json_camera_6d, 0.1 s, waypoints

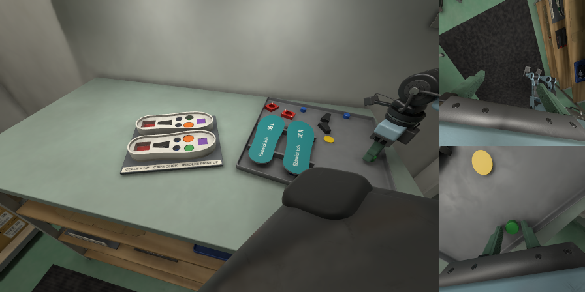R 450 23 551, -1 73 68, 81 -40 43, 39. L -514 230 -92, 0 72 69, 75 -46 48, 110. Base. Head -41 44. Camera 423, 0 -72 -69
{"right": {"position": [0.450, 0.023, 0.551], "rotation": [-0.585, -0.557, 0.590, 0.811, -0.397, 0.430], "gripper": 0.039}, "left": {"position": [-0.514, 0.230, -0.092], "rotation": [-0.663, -0.518, 0.540, 0.748, -0.458, 0.480], "gripper": 0.110}, "base": [0.000, 0.000, 0.000], "head": [-0.724, 0.762]}

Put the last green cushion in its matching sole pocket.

{"right": {"position": [0.450, 0.023, 0.550], "rotation": [-0.575, -0.560, 0.596, 0.818, -0.392, 0.421], "gripper": 0.039}, "left": {"position": [-0.514, 0.230, -0.092], "rotation": [-0.663, -0.518, 0.540, 0.748, -0.458, 0.480], "gripper": 0.110}, "base": [0.000, 0.000, 0.001], "head": [-0.712, 0.761]}
